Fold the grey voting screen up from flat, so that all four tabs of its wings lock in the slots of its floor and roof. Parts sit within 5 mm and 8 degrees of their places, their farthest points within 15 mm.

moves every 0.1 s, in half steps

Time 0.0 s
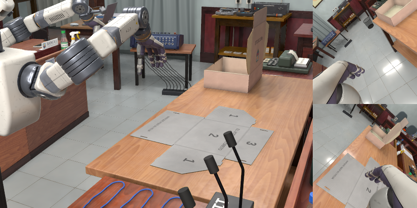C521 R490593588500600500546500589096t515488623i521606624m504606625r487607622l472604602e448562492 L433592696500600500454500411096t515512623i521394624m504394625r487393622l472396602e343572683

hold
hold
R502504503501500502500
R507510510504500502500e518520501
R512516516507498502500e532536503
R516524525508496504500e543546508
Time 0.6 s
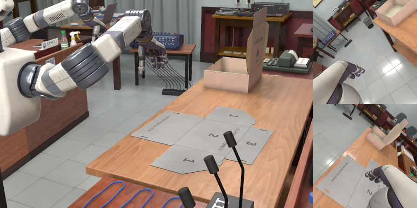C521 R491595590499600503545498589096t515488623i521606624m504606625r487607622l472604602e451565492 L433592696500600500454500411096t515512623i521394624m504394625r487393622l472396602e343572683

R519528536509496506500e552554513
R519532548512496506500e561564522
R515534561512494506500e568566534
R511534574511492504500e573566548
R505532586512490503500e574568559
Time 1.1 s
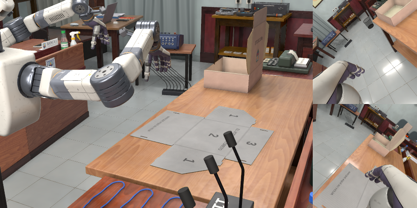C521 R495603605493599512540492591096t515488623i521606624m504606625r487607622l472604602e467581500 L433592696500600500454500411096t515512623i521394624m504394625r487393622l472396602e343572683

R497526600511488502500e575564574
R486518608512486499500e572554586
R476512615509484496500e566544595
R467504617510484493500
R461498614508486491500e549524603
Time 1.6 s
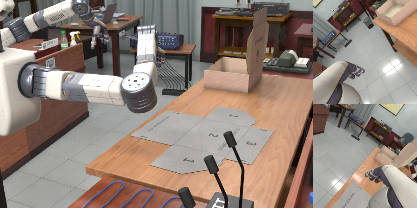C521 R489606634493598520528483595096t515488623i521606624m504606625r487607622l472604602e484594522 L433592696500600500454500411096t515512623i521394624m504394625r487393622l472396602e343572683

R453490607507486490500e541512602 Le500498500
R452484596506486488500e529502596
R452480586506488485500e522492586 Le502502499
R457484572506490488500e513486575
R461484559504492489500e510488560
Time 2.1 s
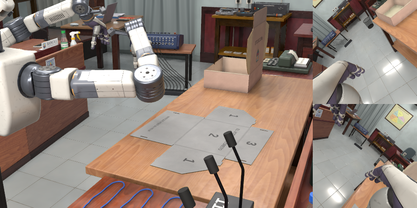C521 R478602656501597524515476596096t515488623i521606624m504606625r487607622l472604602e492594545 L433593696500600500454500411096t515512623i521394624m504394625r487393622l472396602e343572683

R471488542504494492500e505488546
R479492526
R491496512502498499500
R497498502
hold
hold
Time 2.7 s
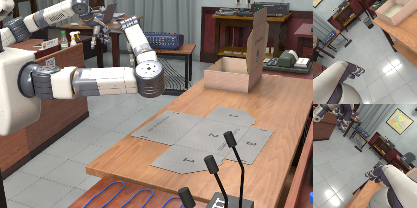C521 R474601661503597526512474596096t515488623i521606624m504606625r487607622l472604602e492592552 L433592696500600500454500411096t515512623i521394624m504394625r487393622l472396602e343572683

hold
B500500497
B500500490
B500500480
B500500470
B500500460
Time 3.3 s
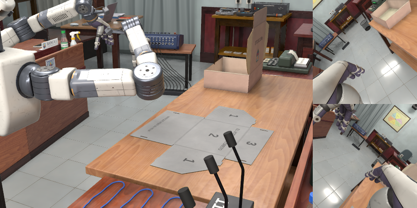C521 R478601656504597525516474595096t515488623i521606624m504606625r487607622l472604602e491592544 L438593693500600500451500413096t515512623i521394624m504394625r487393622l472396602e349572684

B500500451
B500500443
B500500437
B500500431
B500500425
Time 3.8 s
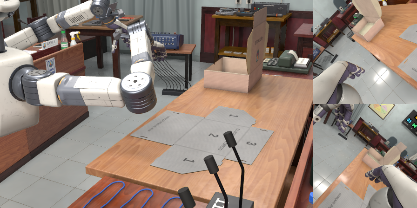C521 R495601624510597524538474589096t515488623i521606624m504606625r487607622l472604602e482593514 L464593669500600500432500426096t515512623i521394624m504394625r487393622l472396602e374572681

B500500422
B500500419
B500500418
B500500420
B500500420
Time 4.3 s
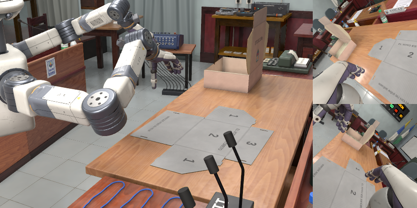C521 R504601583516597521560474576096t515488623i521606624m504606625r487607622l472604602e460593477 L487593635500600500415500447096t515512623i521394624m504394625r487393622l472396602e406572668

B500500423
B500500427
B500500433
B500500441
B500500448
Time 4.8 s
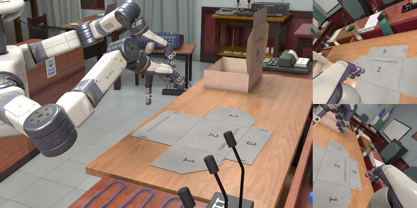C521 R502601538521597515579474555096t515488623i521606624m504606625r487607622l472604602e433593451 L500592592500600500403500474096t515512623i521394624m504394625r487393622l472396602e430572650

B500500456
B500500464
B500500474
B500500485
hold
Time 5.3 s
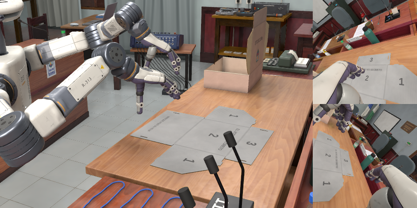C521 R497601520523597513585474545096t515488623i521606624m504606625r487607622l472604602e418593442 L501592574500600500401500486096t515512623i521394624m504394625r487393622l472396602e440572640

hold
hold
hold
hold
R499516528503498498500t500506501i500494501m500493500r500493500l500495503 L514518535498500497500t500494501i500506501m500507500r500507500l500505503
